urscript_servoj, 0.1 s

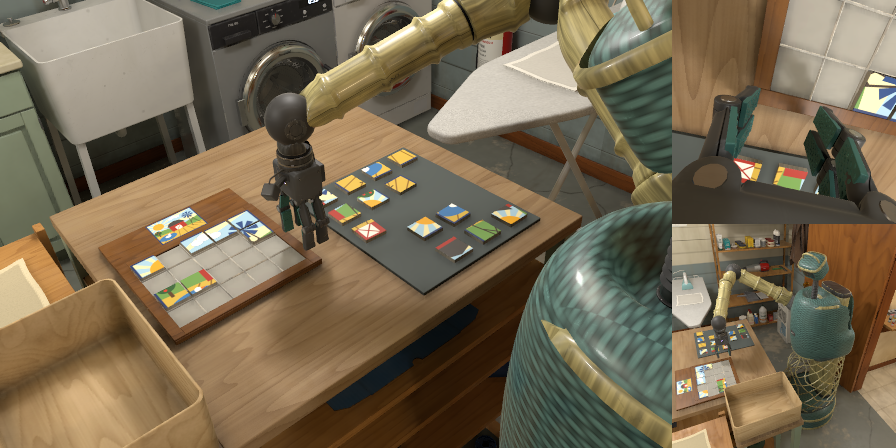R joints 122 25 59 103 116 69 -19, 709 -7 65, 1 0 -100, 100 -8 1, 62. Torso joints 518. Base. Camera -112 534 794, 64 -48 -59, -65 -76 -8
servoj([2.1338, 0.4305, 1.0320, 1.8035, 2.0245, 1.2077, -0.3356])
rq_move(115)
set_torso([0.518])
set_base([0.000, 0.000, 0.0000])

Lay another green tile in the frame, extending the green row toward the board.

servoj([2.1601, 0.5231, 1.0037, 1.8747, 2.0098, 1.2172, -0.3543])
set_base([0.000, 0.000, 0.0001])
